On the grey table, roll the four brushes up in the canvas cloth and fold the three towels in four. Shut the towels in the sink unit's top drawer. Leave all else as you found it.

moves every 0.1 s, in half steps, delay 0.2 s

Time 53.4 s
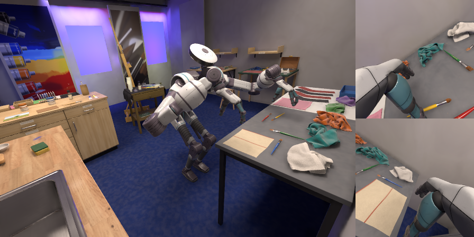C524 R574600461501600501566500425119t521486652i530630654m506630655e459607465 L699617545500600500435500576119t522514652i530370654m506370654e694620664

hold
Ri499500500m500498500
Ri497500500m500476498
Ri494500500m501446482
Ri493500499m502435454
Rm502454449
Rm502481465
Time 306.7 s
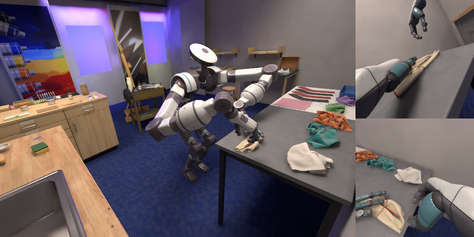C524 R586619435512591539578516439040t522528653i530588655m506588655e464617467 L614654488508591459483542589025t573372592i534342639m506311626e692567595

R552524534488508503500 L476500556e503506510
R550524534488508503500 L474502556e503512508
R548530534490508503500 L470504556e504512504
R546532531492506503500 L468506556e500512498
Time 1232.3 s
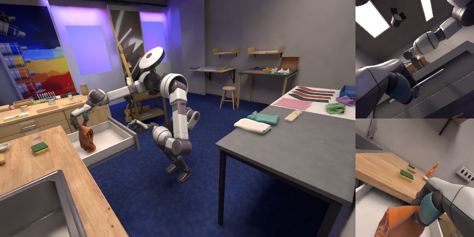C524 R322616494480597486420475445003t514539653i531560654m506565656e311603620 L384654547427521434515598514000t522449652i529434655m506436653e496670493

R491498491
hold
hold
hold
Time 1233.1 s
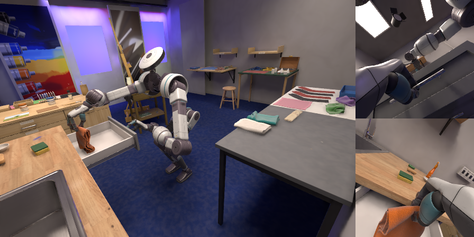C524 R319616491480597486421475445003t514539653i531560654m506565656e312603618 L384654547427521434515598514000t522449652i529435655m506436653e496670493

R498474494500506502500
R498476494500508502500
R500476494498508502500
R498476494500508500500
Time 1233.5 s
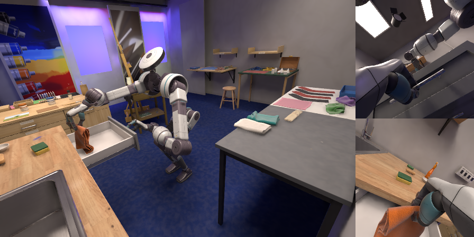C524 R319613491479597486419475447003t514539653i531560654m506565656e312601617 L384654547427521434515598514000t522449652i529435655m506436653e496670493

R493484487500504500500e503484484
R487492481e503486486
R483496479e503492490
R483496479e503494488 Lt502469486m500503499
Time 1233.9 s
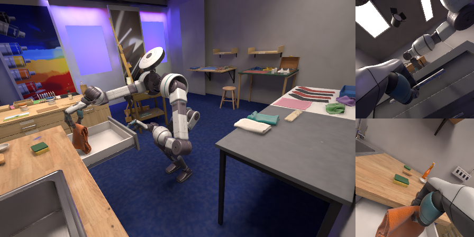C524 R317609488478597487417474451003t513539653i531560654m506566656e313598613 L384654547427521434515598514000t522449652i529435655m506436653e496670493

R483496479
R485498481
R491502487
R496508494
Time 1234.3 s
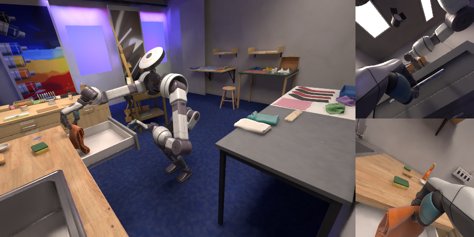C524 R314608484478597487417474450003t513539653i531560654m506566656e314597610 L384654547427521434515598514000t521449652i529434655m505436653e496670493

R500512498
R500512500
R502508500
hold
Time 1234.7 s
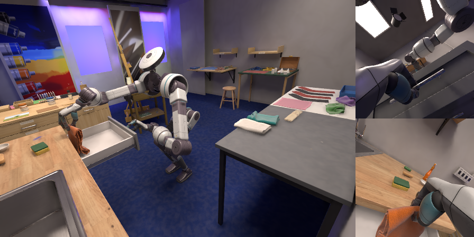C524 R313610483478597487417474451003t513539653i531560654m506566656e314598610 L384654547427521434515598514000t521449652i529434655m505436653e496670493

R502498500
hold
hold
hold
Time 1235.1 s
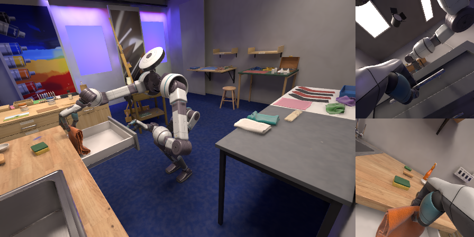C524 R312611483478597487417474451003t513539653i531560654m506566656e314599610 L384654547427521434515598514000t521449652i529434655m505436653e496670493

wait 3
R502486500500504500500 L508498501
R504472502500506500500 L512498505
R504462502500506500500 L515498509
R506462502500506500500 L517498509
R506464502500508500500e501474490 L517498509
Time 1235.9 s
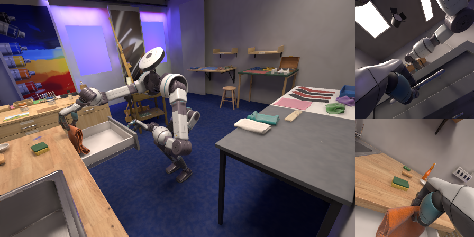C524 R312608483478597487416474452003t513539653i531560654m506566656e314598609 L384654547427521434515598514000t521449652i529434655m505436653e497670493

R504466502 L515498509
R502478502502504500500 L514498505
hold
hold
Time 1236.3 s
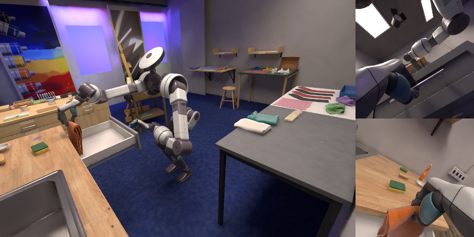C524 R313601484477597488414474456003t513539653i531560654m506566656e314593607 L386654549427521434515598514000t521450652i529434655m505436653e498671494

R500498500
hold
R502500500 L508498503
R502502498 L514498505
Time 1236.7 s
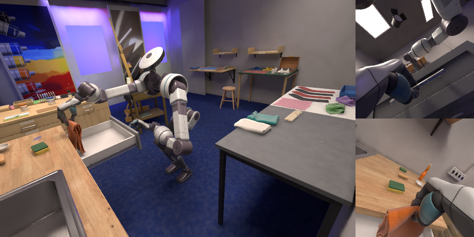C524 R313600484477597489414474456003t513539653i531560654m506566656e314592606 L387654549427521434515598514000t522449652i529434655m505436653e498671495

R500504498 L517496509
R500504498 L517496509
R500504498 L515498509
R500502496 L516498507e502498500
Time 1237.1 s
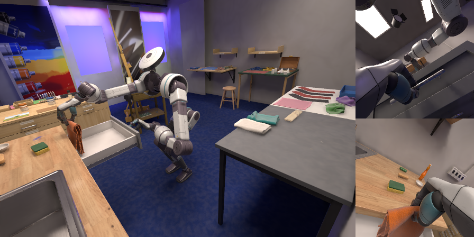C524 R313601484477597489414474456003t513539653i531560654m506566656e314593606 L388654551427521434515598514000t521450652i529435655m505436653e499672496

L514498505
R502500498
hold
hold
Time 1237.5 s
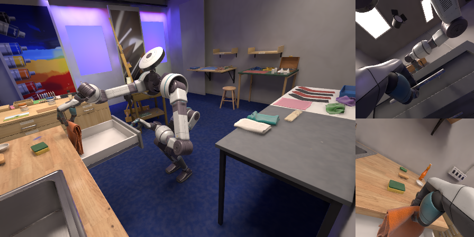C524 R313601483477597489414474456003t513539653i531560654m506566656e315593606 L390654552427521434515598514000t522450652i529434655m505436653e499672496

hold
hold
hold
Lt501470486m501503498
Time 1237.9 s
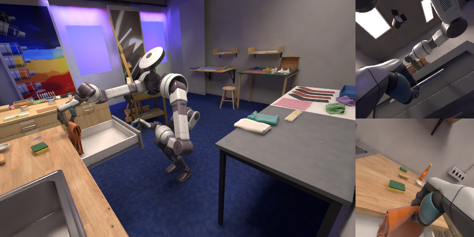C524 R313601483477597489414474456003t513539653i531560654m506566656e315593606 L390654552427521434515598514000t522449652i529434655m505436653e499672496

hold
hold
R506504504500498500500
R511512511500494500500
R519520517500492500500
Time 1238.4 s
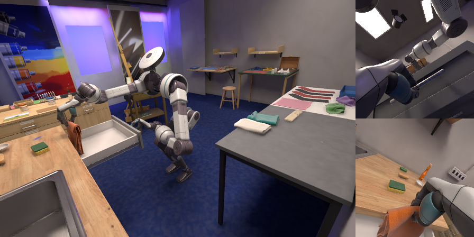C524 R313601483477597489414474456003t513539653i531560654m506565656e315593606 L390654552427521434515598514000t521449652i529434655m506436653e499672496

R522524524500492500500
R526524526500492500500
R528524530500492498500
R530526532500492498500e492516531
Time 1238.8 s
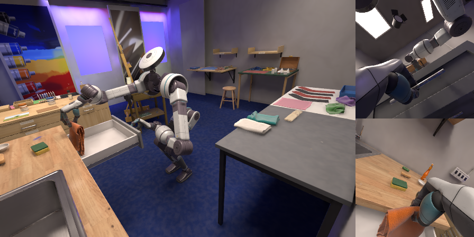C524 R317606487477597487417474451003t513539653i531560654m506565656e313597612 L390654552427521434515598514000t521449652i529434655m506436653e499672496

R530526532500492500500e492514531
R530528532502492500500e494518530
R532530530502492498500e494520532
R530530532500492498500
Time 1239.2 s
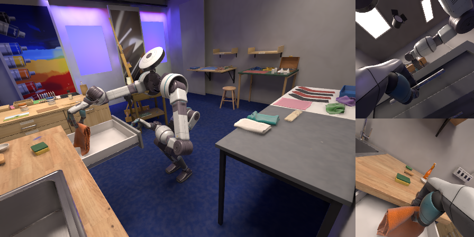C524 R321611493478597486419474447003t514539653i531560654m506565656e312600617 L390654552427521434515598514000t521449652i529434655m506436653e499672496

R532530532500492498500
R534534535502492498500
R534536535502492500500
R534538535500492500500e498518534
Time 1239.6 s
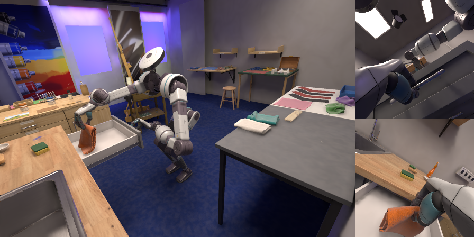C524 R328617499480597485422475443003t514539653i531560654m506565656e311605623 L390654552427521434515598514000t521449652i529434655m506436653e499672496

R534538535500492498500
R536538535502492498500
R536542535502492498500
R534540535t510535488
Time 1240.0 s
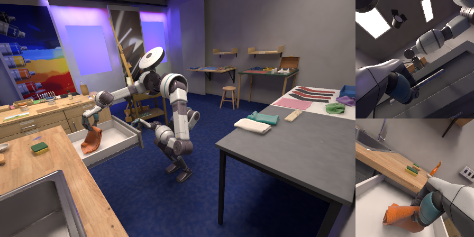C524 R335625507481597484426475438003t514539653i531560654m506565656e310609630 L390654552427521434515598514000t521449652i529434655m506436653e499672496

R532540534e502520526
R532538532e503518520
R532540530e503520520
R530540530
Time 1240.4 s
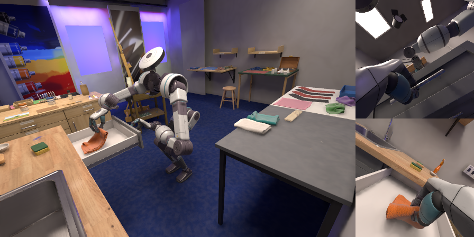C524 R342635515482597483428476435003t514539653i531560654m506565656e311615638 L390654552427521434515598514000t521450652i529435655m506436653e499672496

R528538530 Li499528486m500504497
R530540530502498500500
R528538530
R526536528e505518518 Li498527487m500503498
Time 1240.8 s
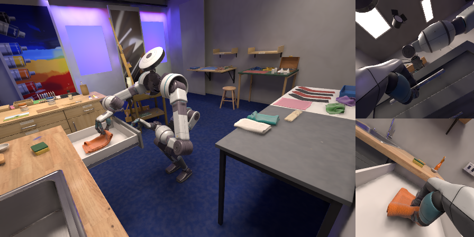C524 R348643521482597484428476435003t514539653i531560654m506565656e312620642 L390654552427521434515598514000t522449652i530435655m506436653e499672496

R522532526e505514516
R520528522e505514514
R517522519e503512512
R511514513 Lt501470486i497526488m500503499
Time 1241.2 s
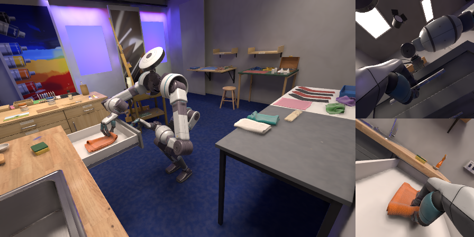C524 R353650527482597484428476435003t514539653i531560654m506565656e313624645 L390654552427521434515598514000t522449652i531435655m506436652e499672496

hold
hold
hold
R502500500t510534488i498482492m500487494
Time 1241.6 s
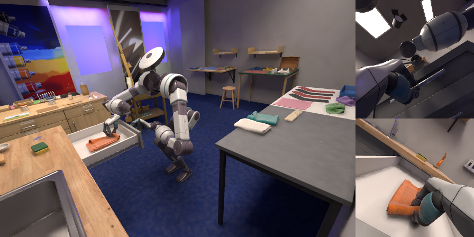C524 R355653529482597484428476435003t514539653i531560654m506565656e314625646 L390654552427521434515598514000t522450652i532435655m506436653e499672496

R504500502500500498500t509523492i498493496m500496496
R504498502502500498500t508505498i500512501m500510499
R502498502502500498500t508494500i501521502m501517499
R504498502502500498500t508491500i501522500m500516499
R504500502502500496500t505490501i500517499m500512500
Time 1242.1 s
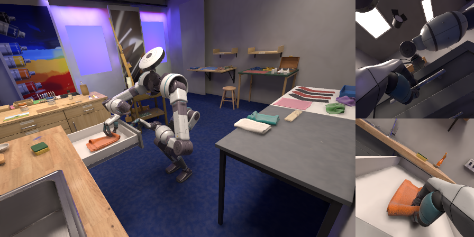C524 R355653530483597484428477434006t514540653i529564654m506569655e314625646 L390654552427521434515598514000t522450652i532435655m506436653e499672496

R504498502t501496500i500507499m500504500
R502498502502500498500i499500500
R504498502502500498500t499501500i500497500m500498500
R504500500502500498500
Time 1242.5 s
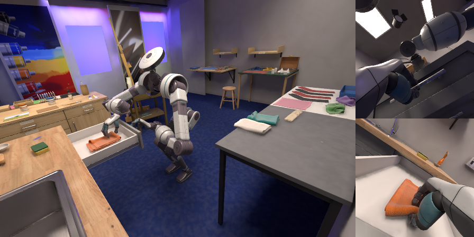C524 R356653530485598486428479434035t522531653i530587654m506586654e313625646 L390654552427521434515598514000t522450652i532435655m506436653e499672496

hold
hold
R500498502
hold
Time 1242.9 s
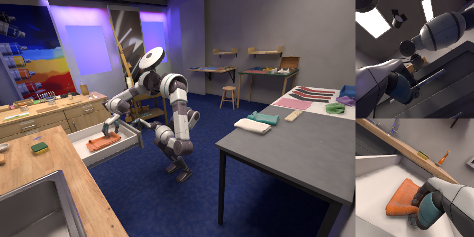C524 R356653530486598487428481434032t522531653i530584654m506584654e314625646 L390654552427521434515598514000t522450652i532435655m506436653e499672496

hold
hold
R502488500
R504478500502500498500
R504472500
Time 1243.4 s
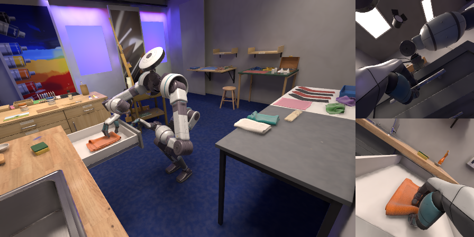C524 R356652531486598487427481434032t522531653i530584654m506584654e313625646 L390654552427521434515598514000t522450652i532435655m506436653e499672496

R504474502
R504474502e495482492
R502470502
R494458498
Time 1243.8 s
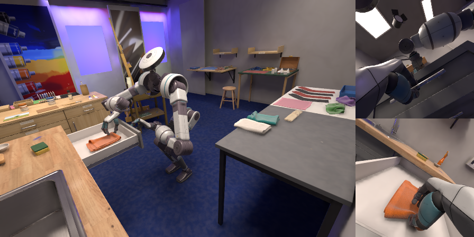C524 R357647531487598488427482434032t522531653i530584654m506584654e313623645 L390654552427521434515598514000t522450652i532435655m506436653e499672496

R486448493
R483442491
R483440491e489462489
R482440493
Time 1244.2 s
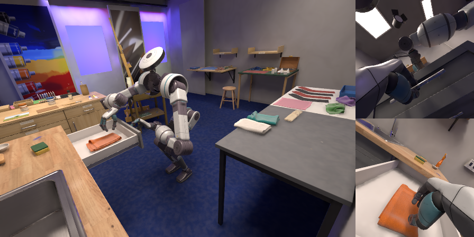C524 R354637530487598488427482434032t522532653i530584654m506584654e311617642 L390654552427521434515598514000t522450652i532435655m506436653e499672496

R482442493
R479446490
R473448488
R469450488
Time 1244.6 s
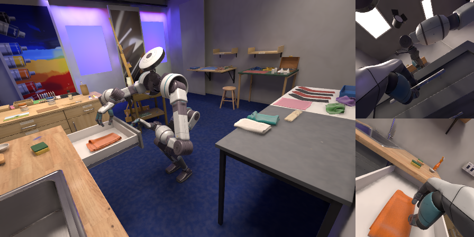C524 R350625528487598488427482434032t522532653i530584654m506584654e309610640 L390654552427521434515598514000t522450652i532435655m506436653e499672496

R469452488e494468498
R469452488500500500500e494466498
R471456488e494472498
R482472493 Lt501470486i496527487
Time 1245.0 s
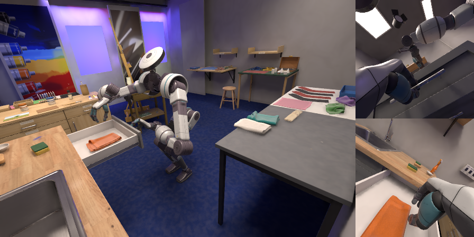C524 R345615526487598488427482434032t522532653i530584654m506584654e308606640 L390654552427521434515598514000t522450652i532435655m506436653e499672496

R494488498
hold
hold
R505526486502500498500
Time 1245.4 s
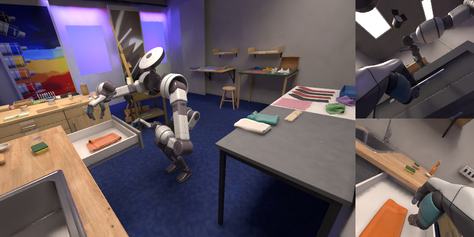C524 R341611525487598488427483434032t522532653i530584654m506584654e307602640 L390654552427521434515598514000t522450652i532435655m506436653e499673496

R508550471504500496500
R511564461504500496500 L504498500
R511562463502500496500e512528475
R511562465502500496500e512526477
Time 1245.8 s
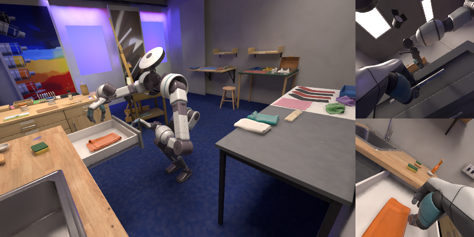C524 R343619520489599490427486433032t522532653i530584654m506584654e309607636 L390654552427521434515598514000t522450652i531435655m506436653e499673496

R511562465504500496500e512528475
R511562463504500496500e514532471
R511562463502500496500e514530475
R511562465502500496500e514530477
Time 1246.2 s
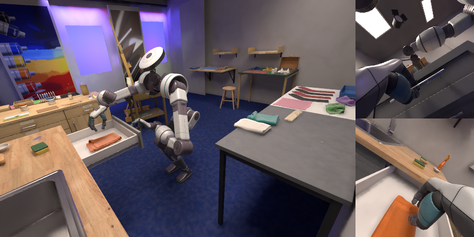C524 R345632513492599494427490433032t522532653i530584654m506584654e311612630 L390654552427521434515598514000t522450652i531435655m506436653e499672496

R510558467502500496500e514528477
R508552473504500496500e511522481
R505544480504500494500
R505538482504500494500
